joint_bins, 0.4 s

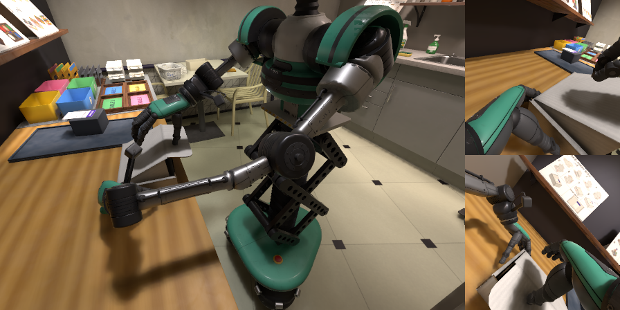R joints 53 21 -63 117 1 -92 55, 501 17 988, 37 -7 -93, 92 16 36, 87, tips 15 -3 125, 21 98 126, 4 98 125, -12 99 122, -27 98 105. L joints 54 12 -23 45 80 -75 -20, 595 57 878, -42 -59 -69, -81 58 0, 96, tips 15 12 123, 21 -106 124, 4 -106 125, -13 -107 122, -28 -104 102. Torso joints 279. Base. Camera 545 564 1291, -37 -74 -57, -90 44 0

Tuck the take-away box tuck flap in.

115 136 100 134 86 138 150 229 128 129 128 128 128 128 128 128 128 128 128 128 128 128 128 128 128 128 127 128 128 127 255 128 128 128 128 128 128 128 128 128 128 128 128 128 128 128 128 128 128 128
